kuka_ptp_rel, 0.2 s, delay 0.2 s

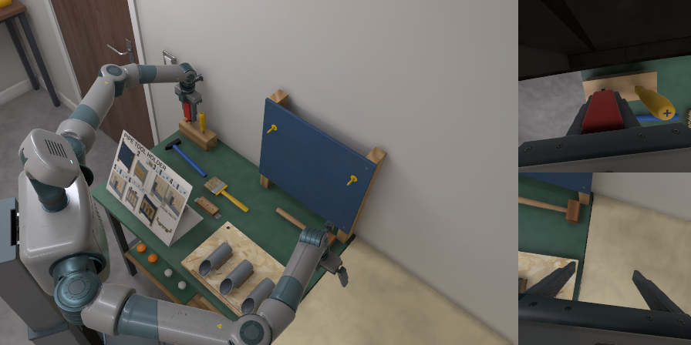R joints 87 36 -89 80 -107 75 15, 795 -252 1080, 34 -1 -94, 49 -85 19, 128. L joints 79 69 -100 57 -83 70 -163, 561 734 941, 0 1 -100, 50 -86 0, 42. Torso joints 836. Base. Camera 287 -787 2423, 25 58 -78, 94 -33 6

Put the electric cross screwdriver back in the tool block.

R: PTP_REL {A1 0.03, A2 -0.01, A3 -0.03, A4 0.01, A5 0.02, A6 0.09, A7 0.00}
R: GRIP(88.0)
L: PTP_REL {A1 -0.13, A2 -0.20, A3 0.04, A4 -0.38, A5 0.14, A6 -0.06, A7 -0.23}
L: GRIP(69.9)
